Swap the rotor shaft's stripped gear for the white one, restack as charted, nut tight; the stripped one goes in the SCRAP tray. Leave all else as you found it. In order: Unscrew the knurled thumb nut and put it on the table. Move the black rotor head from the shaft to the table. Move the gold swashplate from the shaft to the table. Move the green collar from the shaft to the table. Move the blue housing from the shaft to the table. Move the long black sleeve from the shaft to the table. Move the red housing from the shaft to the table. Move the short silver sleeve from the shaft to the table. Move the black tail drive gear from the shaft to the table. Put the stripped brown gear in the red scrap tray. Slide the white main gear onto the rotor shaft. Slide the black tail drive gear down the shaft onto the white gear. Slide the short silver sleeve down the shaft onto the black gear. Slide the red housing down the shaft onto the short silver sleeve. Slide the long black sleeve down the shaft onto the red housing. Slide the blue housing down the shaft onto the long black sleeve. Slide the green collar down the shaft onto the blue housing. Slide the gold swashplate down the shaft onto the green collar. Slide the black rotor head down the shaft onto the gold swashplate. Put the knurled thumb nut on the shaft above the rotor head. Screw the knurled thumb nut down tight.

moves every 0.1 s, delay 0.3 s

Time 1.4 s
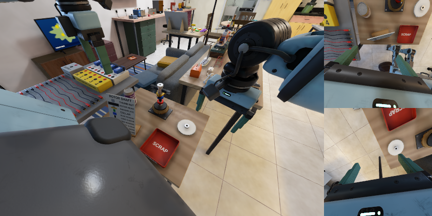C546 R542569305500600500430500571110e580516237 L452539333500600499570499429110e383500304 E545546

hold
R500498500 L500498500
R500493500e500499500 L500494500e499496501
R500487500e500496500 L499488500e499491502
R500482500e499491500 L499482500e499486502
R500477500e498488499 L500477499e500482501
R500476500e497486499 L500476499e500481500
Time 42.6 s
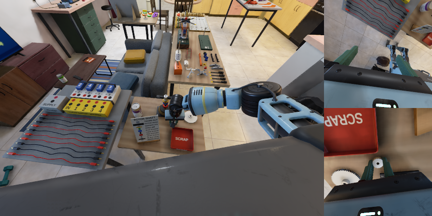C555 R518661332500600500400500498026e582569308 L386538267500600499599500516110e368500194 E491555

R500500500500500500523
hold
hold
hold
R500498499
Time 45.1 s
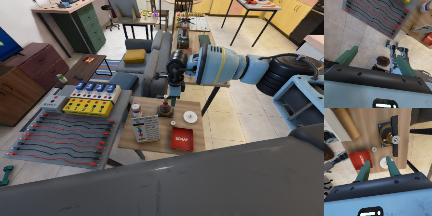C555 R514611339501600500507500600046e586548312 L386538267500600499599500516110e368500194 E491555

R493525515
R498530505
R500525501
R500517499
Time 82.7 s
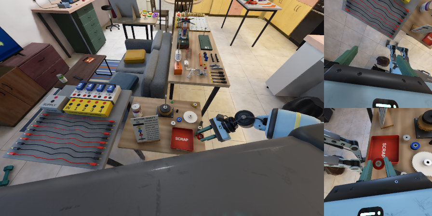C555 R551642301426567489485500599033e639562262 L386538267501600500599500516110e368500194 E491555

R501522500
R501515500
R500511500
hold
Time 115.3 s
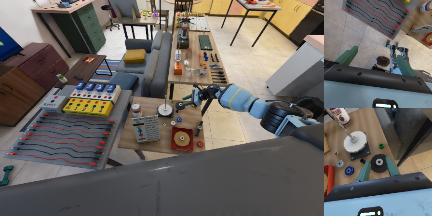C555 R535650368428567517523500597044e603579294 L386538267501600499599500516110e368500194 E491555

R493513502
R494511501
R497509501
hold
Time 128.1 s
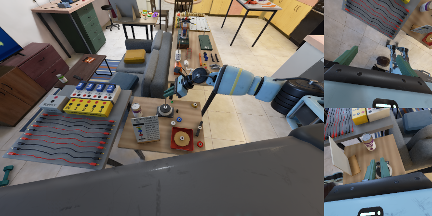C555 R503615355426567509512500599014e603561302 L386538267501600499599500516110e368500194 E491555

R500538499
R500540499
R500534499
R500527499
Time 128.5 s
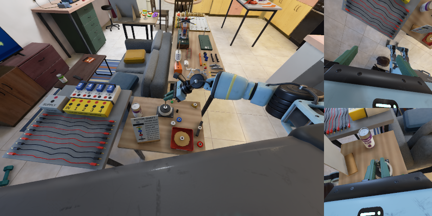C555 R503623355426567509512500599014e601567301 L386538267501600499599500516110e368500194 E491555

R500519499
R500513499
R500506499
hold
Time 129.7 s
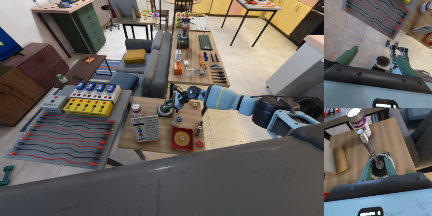C555 R503643355426567509513500599035e596578299 L386538267501600499599500516110e368500194 E491555

R536488493e531487489
R541490484500498500503
R540495472500496500500
R536501461500494500504
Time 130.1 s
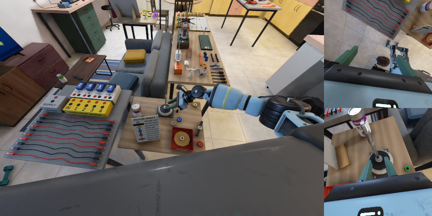C555 R509641354426567509513500599035e601576297 L386538267501600499599500516110e369500194 E491555

R533503457500493500500
R531504455500493500503
R531505455500493500500
R530505455499493501504
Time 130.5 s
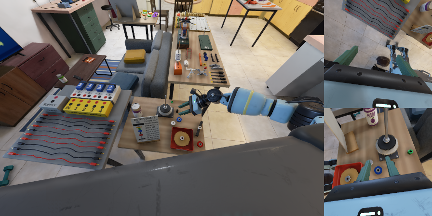C555 R528639341426567505506500600042e617572288 L386538267501600499599500516110e368500194 E491555

R530505455499493501500
R531505455500493500503
R531505455500493500500
R528509458499494500500
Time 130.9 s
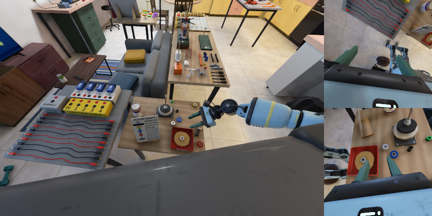C555 R541641321426567497496500600049e629568275 L386538267501600499599499516110e368500194 E491555

R524515464499494500500
R517518476
R509519489500498500500e499503500
R502514497500499500503
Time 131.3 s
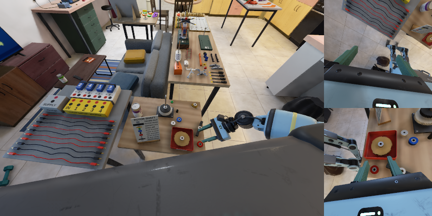C555 R554645302426567490487500599052e638563263 L386538267501600499599500516110e368500194 E491555

R499506500
R500502500
hold
hold
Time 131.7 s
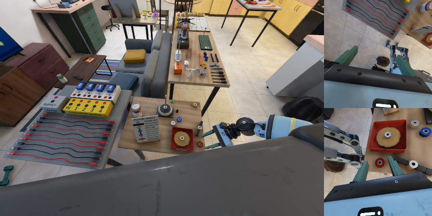C555 R557652298426567488484500599055e638563262 L386539267501600499599500516110e368500194 E491555

hold
R498505501
R495510501
R494513500
R495513500
R496512499
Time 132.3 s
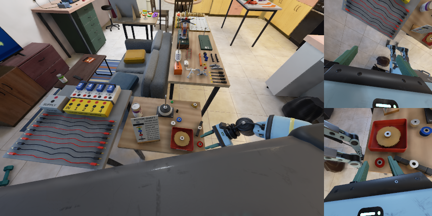C555 R557653298427567488484500599055e638564262 L386539267501600499599500516110e368500194 E491555

R497509500
R498505500
hold
hold
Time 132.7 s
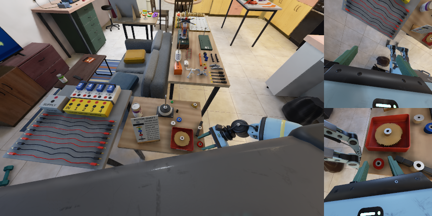C555 R555657298426567488484500599055e636568264 L386539267501600499599500516110e368500194 E491555

R501500500500500500464
hold
R500500500
hold
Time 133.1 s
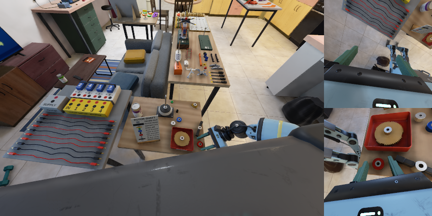C555 R554659298427567488484500599055e635569264 L386539267501600499599500516110e368500194 E491555

hold
hold
R500490500
R499479501
R497466503
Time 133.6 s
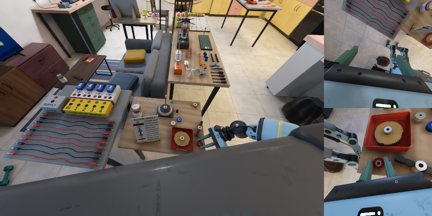C555 R554659298427567488484500599033e635569264 L386539267501600499599500516110e368500194 E491555

R493459507500501500500
R484459518500502500500
R475465528500504500500
R470470534500505500500
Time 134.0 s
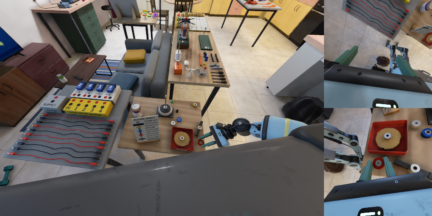C555 R554651298427567488484500599033e637565263 L386539267501600499599500516110e368500194 E491555

R468473537500505500500e486503526
R467474538500505501500e483503529
R468475537500505501500
R468475537500505500500
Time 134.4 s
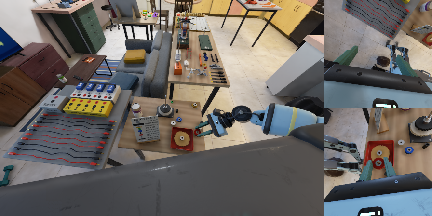C555 R546637307427567491488500599033e636562267 L386539267500600499599500516110e368500194 E491555

R467474537500504500500
R467474537500504500500
R468475537500505500500
R468476538501505500500
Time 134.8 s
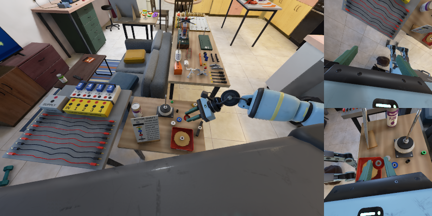C555 R530623325426567497496500600033e628563280 L386538267500600499599500516110e368500194 E491555

R468479537501505500500e469493528
R468487536500507500500
R471495533500508500500
R481506521
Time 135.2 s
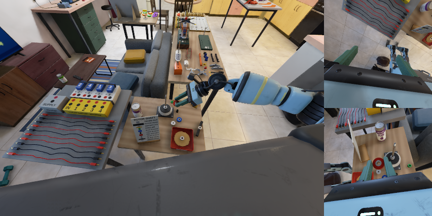C555 R516612341426567502503500600033e617562292 L386538267500600499599500516110e368500194 E491555

R491511510501503500500
R498510503
hold
hold
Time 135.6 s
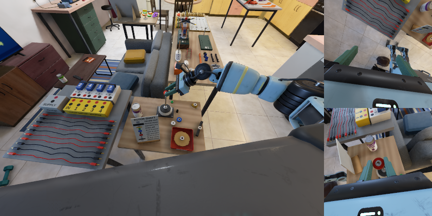C555 R504610355426567508511500599033e605562301 L386539267501600499599500516110e369500194 E491555

hold
R500502500
R501505499
R501507499
R501506499
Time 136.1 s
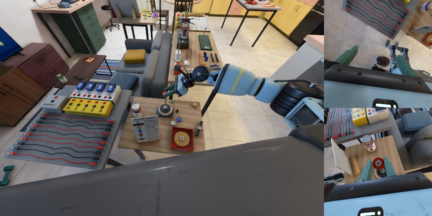C555 R504612355426567510513500599033e604563301 L386538267501600499599500516110e368500194 E491555

R500504500
hold
R500500500
hold
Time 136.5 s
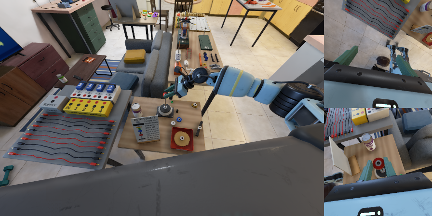C555 R504615355426567510513500599033e604564301 L386538267501600499599500516110e368500194 E491555

R500501500
R500507500
R500515500
R500522500
R500528500
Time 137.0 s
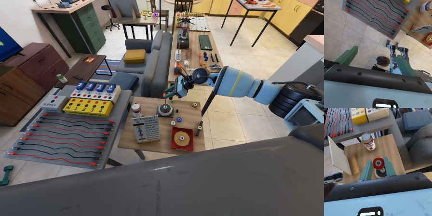C555 R504615355426567510513500599033e603565301 L386538267501600499599500516110e368500194 E491555

R500534500
R500537499
R500531499
R500523500
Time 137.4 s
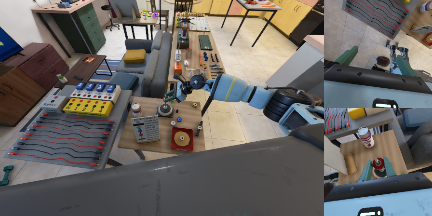C555 R504626355426567509513500599033e602569300 L386538267501600499599500516110e368500194 E491555

R500516500
R500511500
R500506500
hold
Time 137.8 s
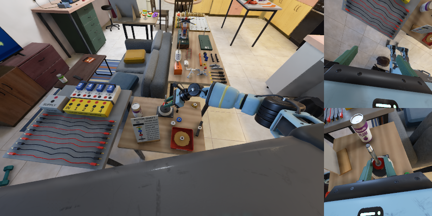C555 R504639355426567510513500599033e598577299 L386538267501600499599500516110e368500194 E491555

hold
R500501500500499500522
hold
hold
R500499500
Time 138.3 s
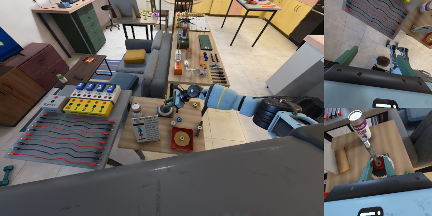C555 R504641355426567510513500599033e597578298 L386538267501600499599500516110e368500194 E491555

R504498499
R511496499
R521493498
R530489496
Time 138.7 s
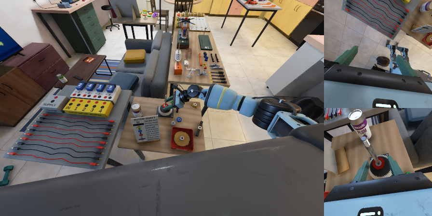C555 R504641355426567509512500599055e597579298 L386539267501600499599500516110e368500194 E491555

R537493497500501500488
R542503500500502500500e524495487
R537515502499502500484
R526524503
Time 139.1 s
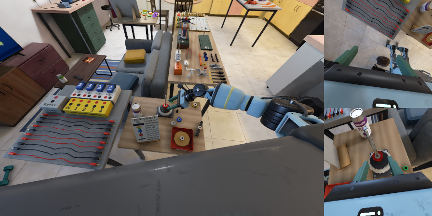C555 R512638354426567509512500599055e604576295 L386539267501600499599500516110e368500194 E491555

R513526503500501500500
R505521502
R501512500
R500505500
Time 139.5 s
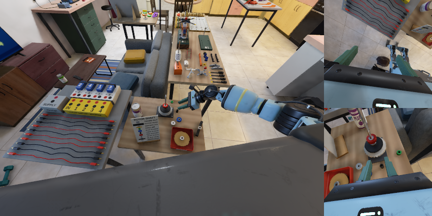C555 R527643355426567511515500599036e610577290 L386538267501600499599500516110e368500194 E491555

hold
hold
hold
hold
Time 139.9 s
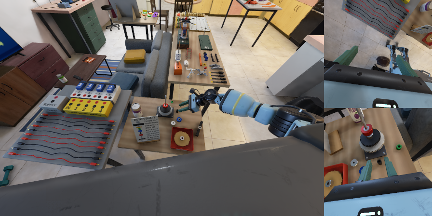C555 R529649355426567511515500599036e609580290 L386538267501600499599500516110e368500194 E491555

R497506500
R494512501
R493515502
R493514502
R495513501
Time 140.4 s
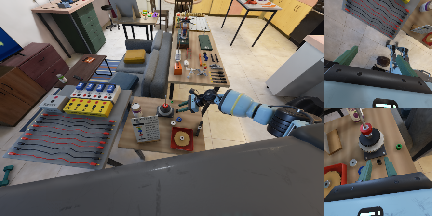C555 R528651355427567511515500599036e608581290 L386538267500600499599500516110e368500194 E491555

R496511500
hold
hold
hold
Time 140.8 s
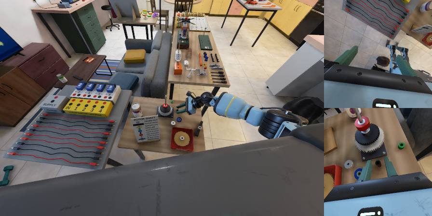C555 R525657356427567511515500599036e603585290 L386538267501600499599500516110e368500194 E491555

R500500501500500500474
hold
R500500500
hold
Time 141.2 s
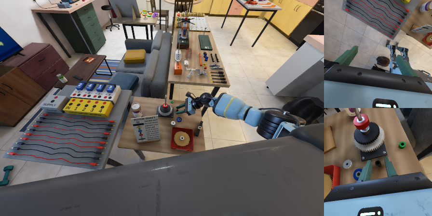C555 R525658356427567511515500599036e602586290 L386538267501600499599500516110e368500194 E491555

hold
hold
R500500500500500500495
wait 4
R500491500
R500480500
R499467500
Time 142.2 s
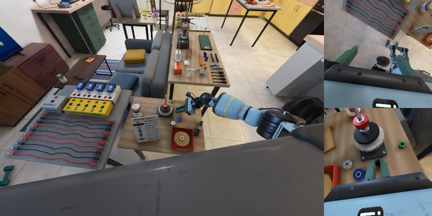C555 R525658356427567511515500599014e602586290 L386538267501600499599500516110e368500194 E491555

R497458499
R492451500
R488449500500499500500
R484449500e506473510
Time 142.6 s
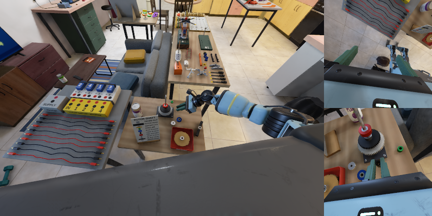C555 R525650356427567512516500599014e606581291 L386538267501600499599500516110e368500194 E491555

R482449500500499500500e503473511
R481451499499498500500e499476511
R479454499
R471467499
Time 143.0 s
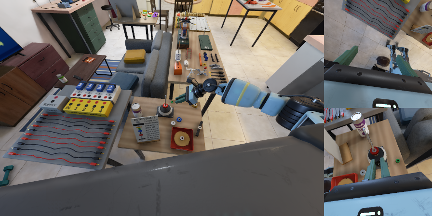C555 R520628356427567511515500599014e611570294 L386538267501600499599500516110e368500194 E491555

R466484499500499500500
R474500499
R488509500
R497509500
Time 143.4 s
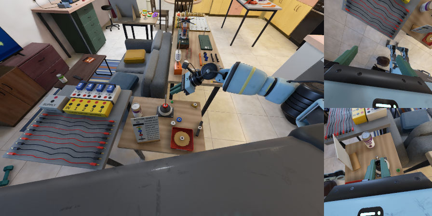C555 R510609355427567510513500599014e608561299 L386538267500600499599500516110e368500194 E491555

hold
hold
hold
R501504501
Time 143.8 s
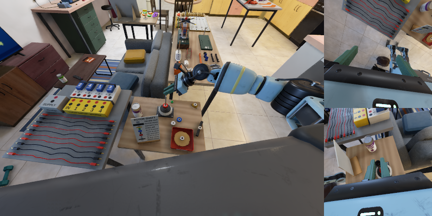C555 R503610355427567509513500599014e604562301 L386538267500600499599500516110e368500194 E491555

R502507501
R501508500
R500506500
R500504500
hold
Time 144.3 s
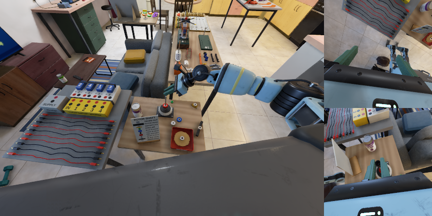C555 R503612355427567509512500599014e603563301 L386538267501600499599500516110e368500194 E491555

hold
hold
R500507500
R500514500
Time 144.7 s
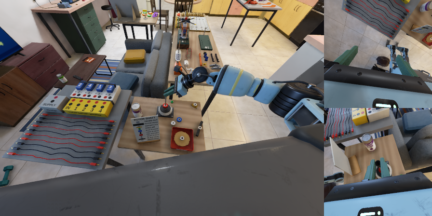C555 R504614355426567509513500599014e603564301 L386538267501600499599500516110e368500194 E491555

R500521499
R500525500
R500531500
R500533500
